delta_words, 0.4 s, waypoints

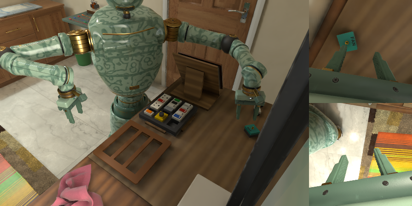R -356 629 674, 1 100 0, -27 0 -96, 57. L 401 632 665, 7 98 -17, -97 11 23, 57. Base. Camera 740, -1 64 77, 100 1 0

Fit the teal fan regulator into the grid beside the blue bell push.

R left 1 near 1 tipaway 0 L right 42 down 20 near 12 tipnear 6 ccw 25 tipleft 6 B500500499
